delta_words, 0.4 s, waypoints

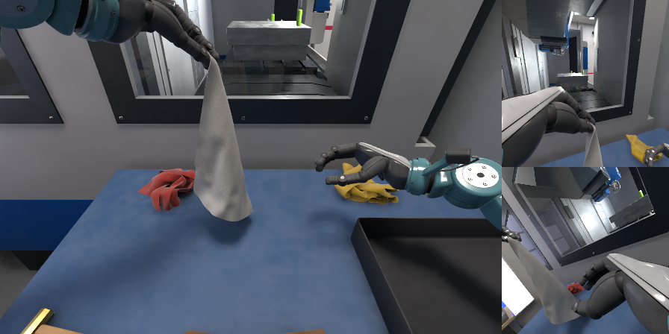R 147 269 362, -95 26 -15, -18 -9 98, 30, tips 15 24 124, 21 69 125, 4 70 125. L -65 72 385, 70 68 21, 4 26 -96, 0, tips 13 -44 125, 21 -51 126, 5 -50 125. Base. Head 0 36. Camera 469, 0 58 81, 100 0 0

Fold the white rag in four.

R right 0t500500500i500500500m500501500 L right 5 up 1 away 1 ccw 11t505467484i497522489m500509495
